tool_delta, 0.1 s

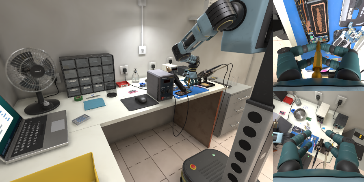R 574 46 1218, -51 77 39, 62 0 79, 35, tips 19 -26 131, 19 26 131, -19 26 131, -19 -26 131. L 440 426 1087, 0 100 0, -39 0 92, 5, tips 19 10 109, 19 -11 109, -19 -6 108, -19 6 107. Base. Camera 1214, -1 39 92, 100 2 0

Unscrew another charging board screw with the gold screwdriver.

R500500500500500500499t500500500i500500500m500500500r500499500 L503511502500500424495t500495497i500508495m500505496r500495496 B500500500
